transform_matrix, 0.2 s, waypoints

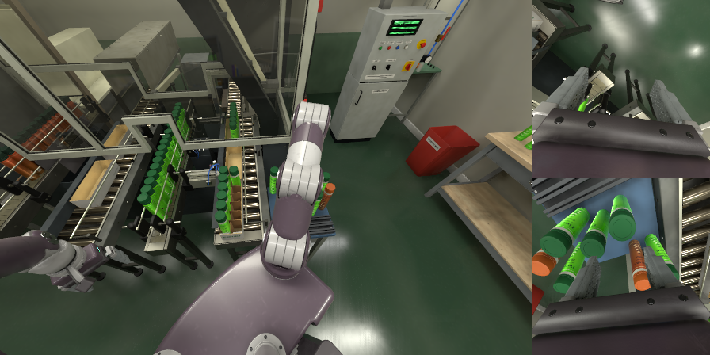R 275 -546 308, 8 -10 -99, 76 66 0, 66. L 411 213 441, 0 0 -100, 0 100 0, 94. Base. Head -45 52. Camera -5 -55 1043, 44 -43 -79, -71 -71 0
right matrix: -0.650 0.755 0.079 0.275 0.749 0.655 -0.098 -0.546 -0.126 -0.005 -0.992 0.308; gripper: 0.066
left matrix: -1.000 0.000 -0.002 0.411 0.000 1.000 0.000 0.213 0.002 0.000 -1.000 0.441; gripper: 0.094
base: 0.000 0.000 0.000
head: -0.785 0.907

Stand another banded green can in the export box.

right matrix: -0.587 0.797 0.145 0.226 0.773 0.604 -0.194 -0.688 -0.242 -0.002 -0.970 0.287
left matrix: -1.000 0.000 -0.001 0.412 0.000 1.000 0.000 0.213 0.001 0.000 -1.000 0.441
base: 0.000 0.000 0.001
